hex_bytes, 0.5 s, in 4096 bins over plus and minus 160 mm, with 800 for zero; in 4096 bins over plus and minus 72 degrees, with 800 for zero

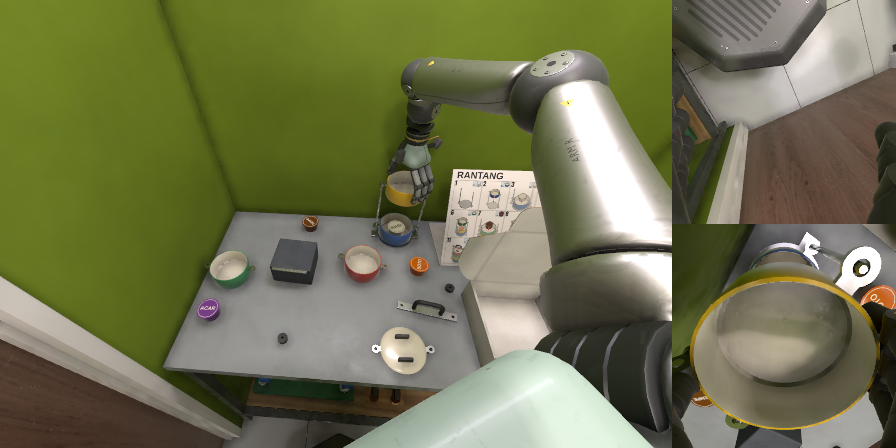R 205 502 642, 0 100 0, 55 0 -83, 106, tips 0 -62 145, 23 58 147, 0 62 147, -23 58 147. L -225 786 -62, 9 98 -20, -52 -12 -85, 126, tips 0 76 145, 23 -74 147, 0 -74 147, -23 -74 147. Base. Head -24 46. Camera 1541, 0 72 70, 100 0 0

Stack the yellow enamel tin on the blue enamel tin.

803801B1D7FF7FF7F2461800800800800800800800800800800800800800800800800800800000800800800800800800800800800800800800800800800800800
